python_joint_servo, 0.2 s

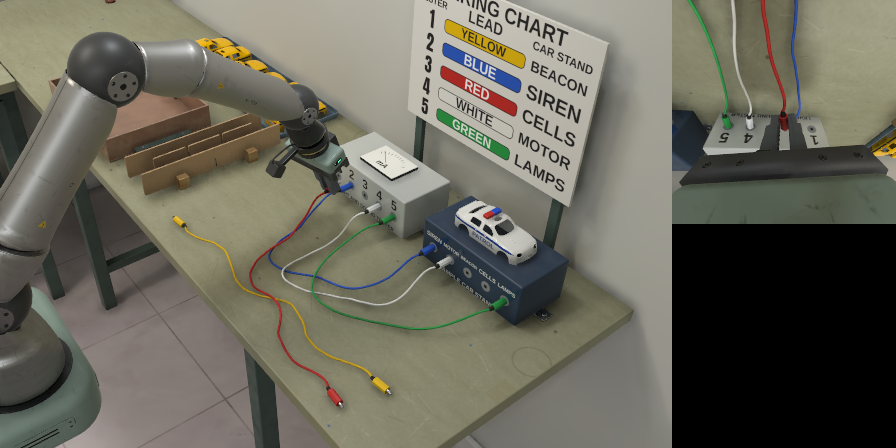R joints 8 32 12 93 -3 33 -8, 670 20 89, 37 8 -93, -20 98 1, 12. Torso joints 419. Camera -21 -924 919, 47 63 -62, 80 -60 0
arm.servo_j([0.142, 0.563, 0.201, 1.629, -0.058, 0.583, -0.144])
arm.gripper.move(0.012)
torso.move(0.419)

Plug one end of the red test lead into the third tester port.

arm.servo_j([0.074, 0.640, 0.107, 1.551, -0.079, 0.574, 0.002])
arm.gripper.move(0.000)
